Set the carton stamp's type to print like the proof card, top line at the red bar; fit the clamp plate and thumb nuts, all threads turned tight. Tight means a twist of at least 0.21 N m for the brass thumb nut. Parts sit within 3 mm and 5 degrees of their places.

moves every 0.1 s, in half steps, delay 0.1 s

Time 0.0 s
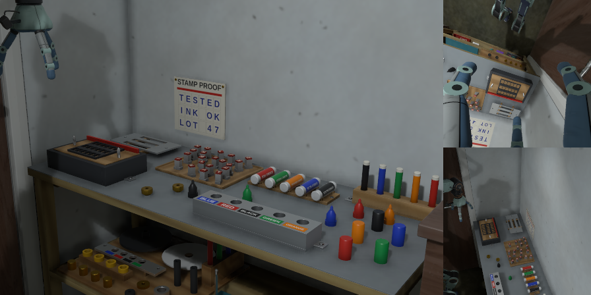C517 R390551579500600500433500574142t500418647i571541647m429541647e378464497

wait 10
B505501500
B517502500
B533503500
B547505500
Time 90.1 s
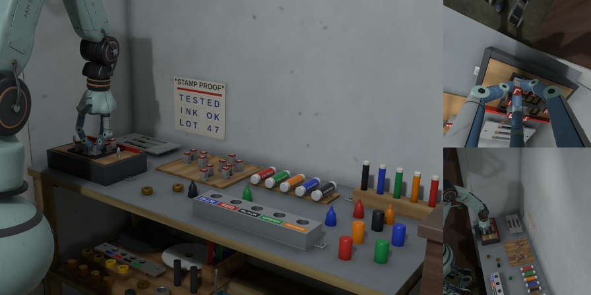C517 R419604602490599505428489569013t500486646i514508647m487507646e409473549

R500506500
R500508500
R500508500
hold
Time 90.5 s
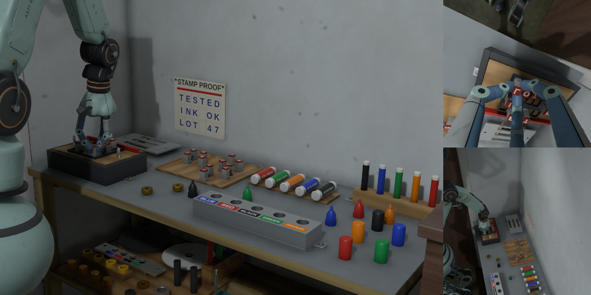C517 R419605602490599505428489569013t500486646i514508647m487507646e410473550

hold
hold
hold
Rt500504498i491497496m508497496
Rt500501500i499500500m501500500
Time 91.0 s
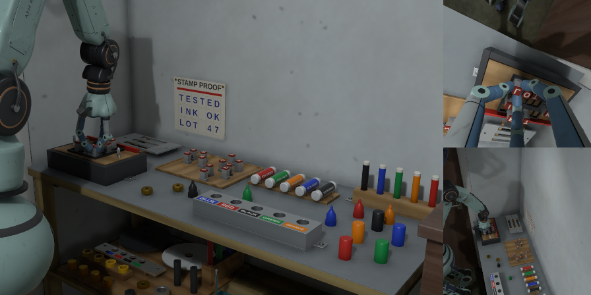C517 R419606602490599505428489569013t500486646i514508647m488507646e410473550

Rt500498500i502501500m498501500
Rt500496500i503502500m497502500
Rt500495499i503502499m496502499
Rt500497500
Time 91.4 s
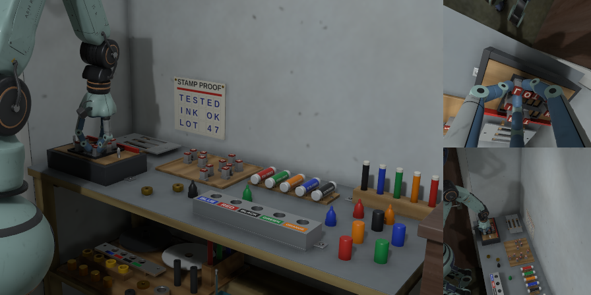C517 R419605602490599505428489569018t500484646i516509647m485509647e410473550

Ri502501500
Rt500499500
Rt500499500
hold
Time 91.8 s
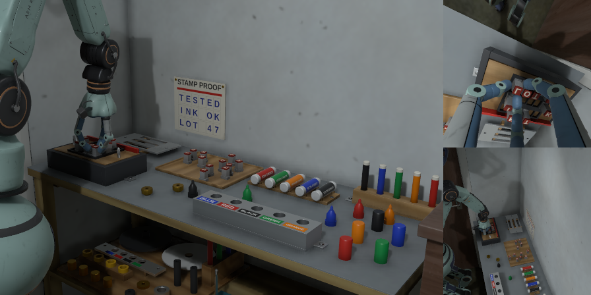C517 R419606602490599505428489569024t500481646i518510647m483510646e410473550

R500496500t500499501
R500488500
R500478500
R503474499
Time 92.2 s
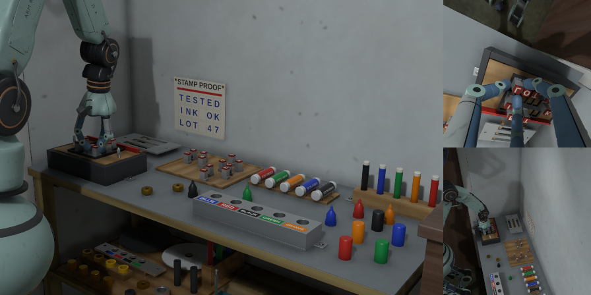C517 R419604602490599505428489569025t500479647i518510647m482510646e409473549

R516478500498500499500
R538490499
R563498500498498499500
R583500501498498496500
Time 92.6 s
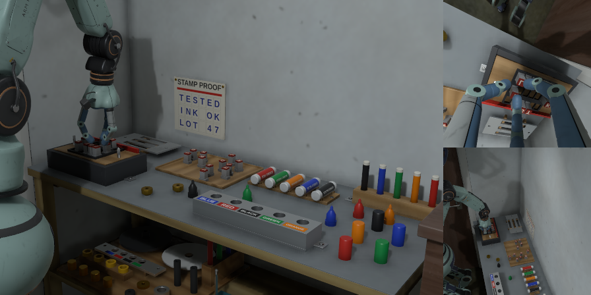C517 R422600602491599505428490569025t500479647i518510647m482510646e409472547

R599500501499498495500
R617500499499498495500
R624500499499498495500
R632502501497498493500
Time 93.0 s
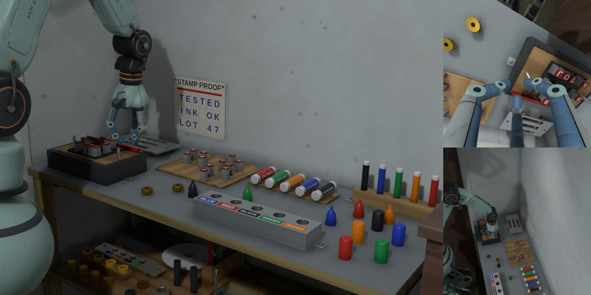C517 R444600602493600503427492568025t500479647i519510647m482510646e416475549

R630502500497498493500
R628502499497498493500
R617504499497498493500
R604508501499500495500
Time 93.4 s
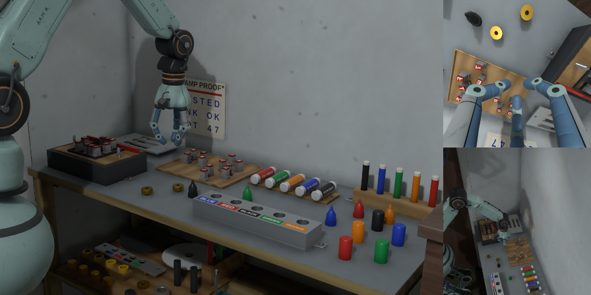C517 R472600602496600501426496567025t500479647i519510647m482510646e428482553

R585524502499500495500
R564546501
R539554500500500496500
R519548500
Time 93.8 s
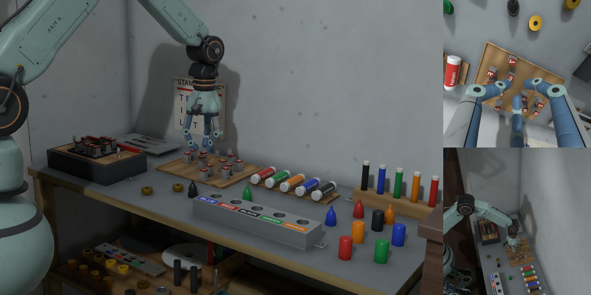C517 R491605602498600500425499566025t500479647i519510647m482510646e439491557

R503532499
hold
R499504502
hold
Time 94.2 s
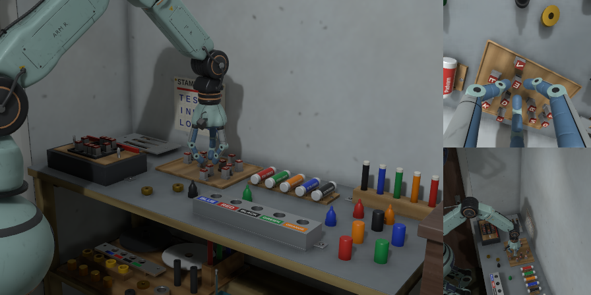C517 R493613602500600500425500567025t500479647i519510647m482510646e442495559

R500500500
R500504500
R500514500500498500500
R500522500
